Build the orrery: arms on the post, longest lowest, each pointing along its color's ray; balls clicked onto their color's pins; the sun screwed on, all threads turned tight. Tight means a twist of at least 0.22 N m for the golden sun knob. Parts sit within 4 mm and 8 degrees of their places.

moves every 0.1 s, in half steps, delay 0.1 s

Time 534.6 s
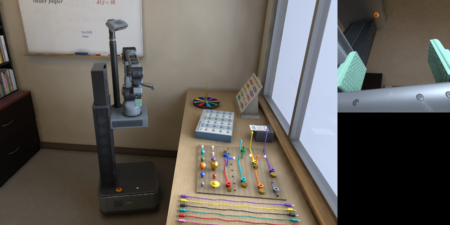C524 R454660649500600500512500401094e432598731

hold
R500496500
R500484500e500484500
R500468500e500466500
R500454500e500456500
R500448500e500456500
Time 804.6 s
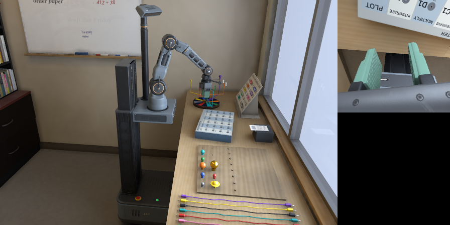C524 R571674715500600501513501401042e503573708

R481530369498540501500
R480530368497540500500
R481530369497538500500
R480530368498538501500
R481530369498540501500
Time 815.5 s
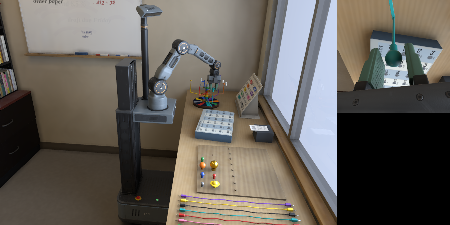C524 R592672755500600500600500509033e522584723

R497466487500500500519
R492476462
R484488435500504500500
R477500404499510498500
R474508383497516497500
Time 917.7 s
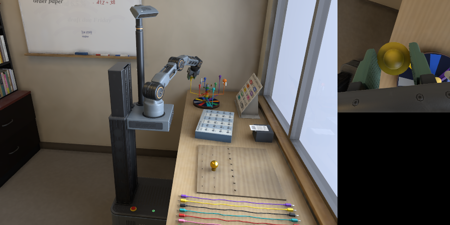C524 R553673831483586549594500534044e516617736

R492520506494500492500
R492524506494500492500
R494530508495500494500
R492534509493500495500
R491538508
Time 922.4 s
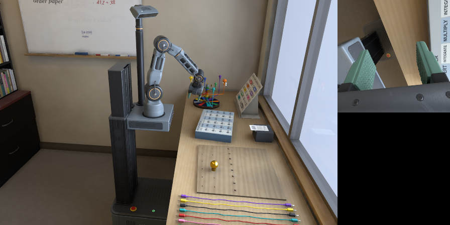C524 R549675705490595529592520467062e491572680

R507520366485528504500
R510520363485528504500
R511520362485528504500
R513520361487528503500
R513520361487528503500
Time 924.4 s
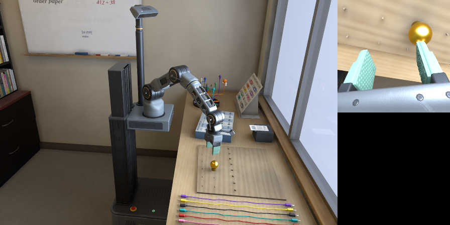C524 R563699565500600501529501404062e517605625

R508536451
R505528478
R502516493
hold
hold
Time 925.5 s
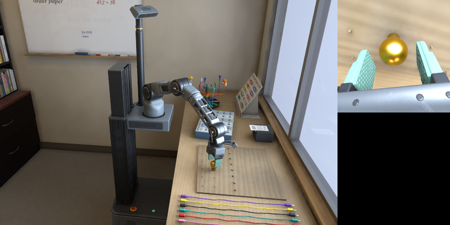C524 R565711556500600500528500404062e520621617

R500524500
R500512500
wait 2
R500500500500500500460
R500500500500500500460
R500500500500500500460
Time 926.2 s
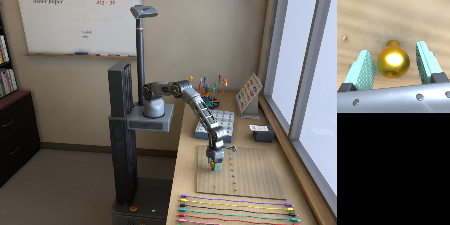C524 R565716556500600500528500404062e521625616

hold
R500500500500500500460
R500500500500500500460
R500500500500500500490
R500500500500500500490
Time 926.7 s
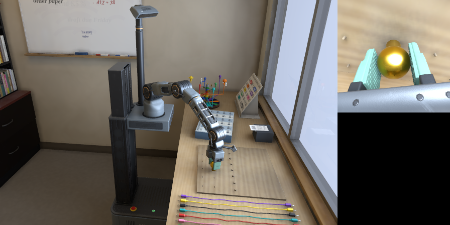C524 R565716556500600500528500404043e521625616

R500500500500500500490
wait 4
R500486500
R501470504
R505458522
R509452545500498500500
R515446574500494500500
R519442597500490500500
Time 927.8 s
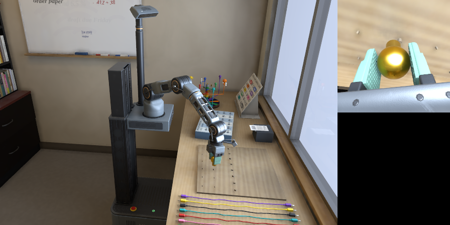C524 R566708560500600500529500404043e520617619

R521444611500484500500
R523446617500478500500
R524448621503474500500
R525448623503472500500
R524452621501472502500
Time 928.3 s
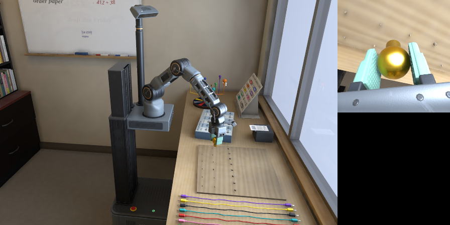C524 R571694589500600499544499410043e519596637

R524454618500474500500
R525454623500472500500
R525452623501472502500
R525454623503472500500
R524456621503472500500
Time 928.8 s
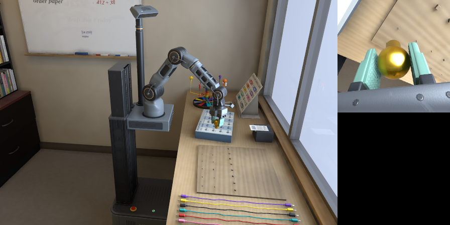C524 R578681621500600499565499424043e515584655

R525454623500472500500
R527454621500472500500
R527456621503472500500
R525456623503472500500
R525456623500476500500
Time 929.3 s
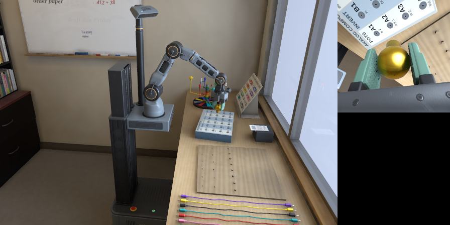C524 R584669654500600500582500443043e511578669

R527456621500478500500
R525460613500484500500
R520466595503490500500
R517474572
R510486546
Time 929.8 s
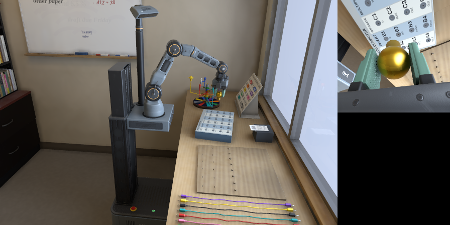C524 R590659684500600500590500457043e510578678

R507494523500500500500
hold
hold
hold
B499500497
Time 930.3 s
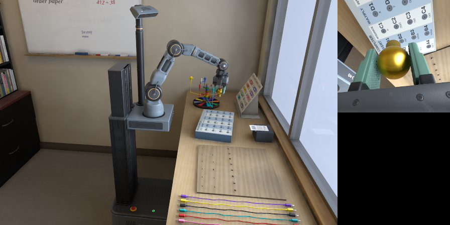C524 R591657690500600500591500458043e512579680

B496500489
B491500478
R499498498 B487500466
B483501455
B479501444
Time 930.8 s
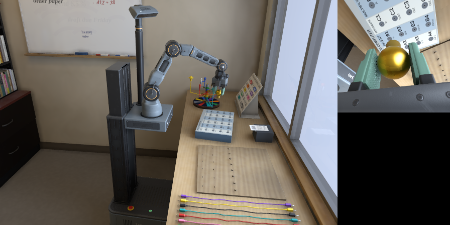C524 R588657681500600500587500452043e508579678

R497498497 B475501438
B472502432
R499498498 B470502426
B469502421
B468502420
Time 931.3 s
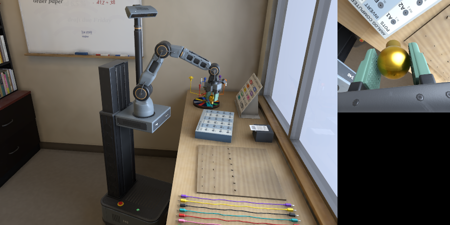C524 R571657653500600500573500431043e494579670

B469503420
R500500500 B469503422
B470503425
B472502432
B475502439
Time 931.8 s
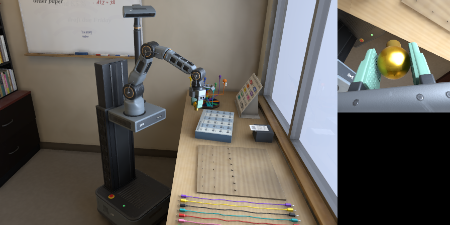C524 R542657627500600500550500413043e474579666

R501500502 B478502447
B482501455
R501498502 B486501466
B490501476
B495501486
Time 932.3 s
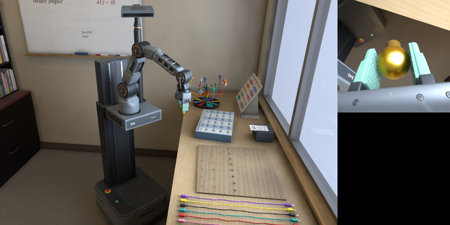C524 R523657617500600500534500406043e461579666

R501500502 B498501498
B496501510
B491500524
B486500538
R500498503 B481500550
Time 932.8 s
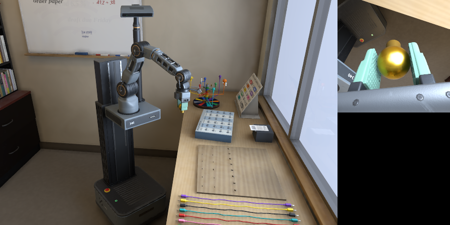C524 R523657622500600500537500407043e459579669

R501498502 B477499560
R500498503 B474499570
B472498577
R500500500 B470498581
B469498584
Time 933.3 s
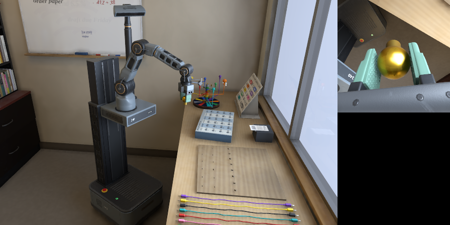C524 R530657657500600500557500418043e457579686

B469498584
R498498501 B470497581
B471497578
R500498500 B473498570
B477498558
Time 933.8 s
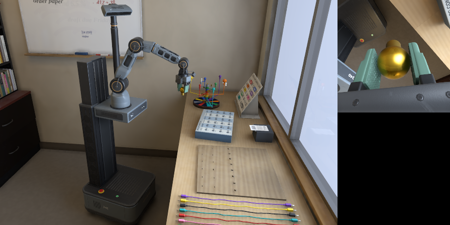C524 R527657701500600500578500437043e448579709

B481499548
R500500497 B485499538
B490499525
R500500497 B495499512
R502500496 B503499502
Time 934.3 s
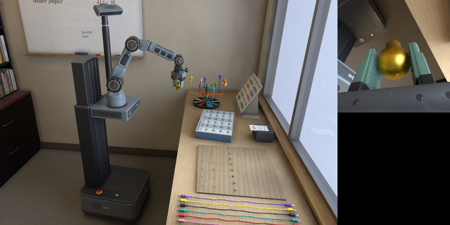C524 R520657722500600500586500449043e441579720

B513499500
B525499503
B537499508
B547500512
B555500515
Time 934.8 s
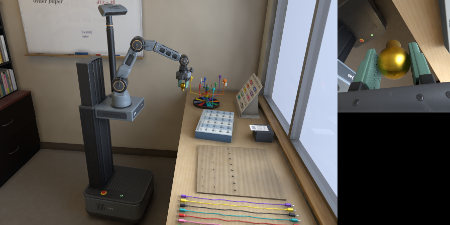C524 R532657720500600500587500450043e450579718

B560500514
B565500514
B566501516
B567501516
B564501514
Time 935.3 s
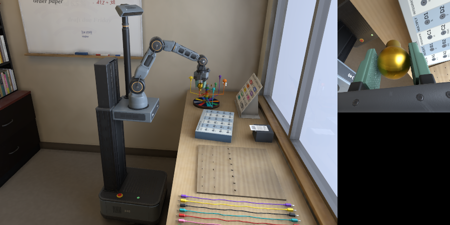C524 R565657721500600500589500455043e482579714

B558500511
B551500511
B542500510
B532500509
B521500506
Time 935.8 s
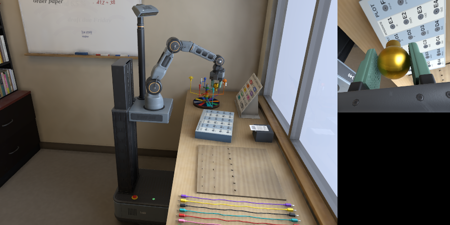C524 R592657722500600500591500458043e510579712

hold
hold
hold
hold
hold
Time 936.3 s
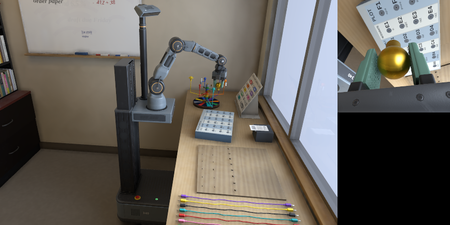C524 R595657723500600500591500459043e516579712

hold
hold
hold
hold
hold
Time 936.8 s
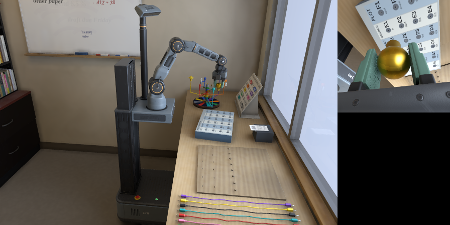C524 R595657722500600500591500459043e516579712

R499498517500498500500
R497496537500492500500
R495496562500474500500
R493496579500454500500
R493498585500436500500
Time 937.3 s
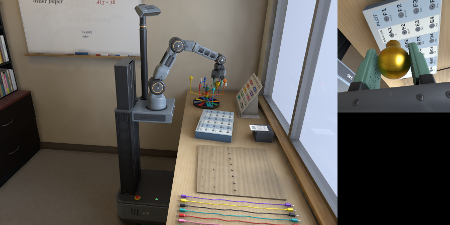C524 R594656732500600500596500471043e516579714

R492500580500424500500
R492500575501420502500
R494500573503420500500
R494502573502420499500
R494500573500418500500
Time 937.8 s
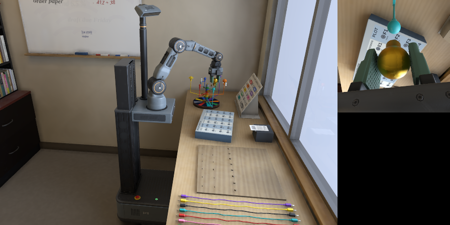C524 R592657753500600500592500540043e517581721

R492500575500418500500
R494502573500420500500
R494502573500420500500
R495502575501418502500
R494504573503420500500
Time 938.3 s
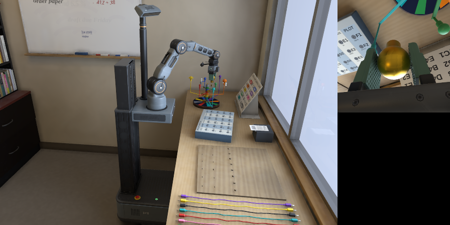C524 R590657773500600499538501592043e520584730

R492504575502420499500
R492508577502420499500
R493512585500424500500
R493522582500442500500
R494528573500464500500
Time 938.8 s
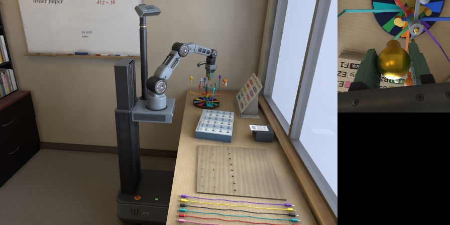C524 R589660794500600500468500595043e523592740

R496532548500482500500
R498532523
R498520504
R500508500
hold
